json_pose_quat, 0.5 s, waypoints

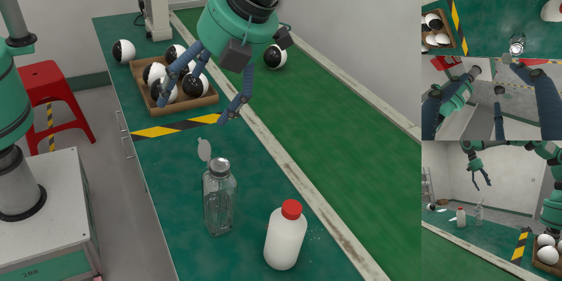R 630 539 343, -35 -28 -89, 70 56 -45, 110. Camera 1111 380 689, -70 28 -66, 36 93 1
{"arm": {"position": [0.630, 0.539, 0.343], "rotation": [0.102, -0.420, -0.878, 0.208], "gripper": 0.110}}

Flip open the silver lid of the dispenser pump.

{"arm": {"position": [0.630, 0.539, 0.361], "rotation": [0.099, -0.420, -0.878, 0.209], "gripper": 0.109}}
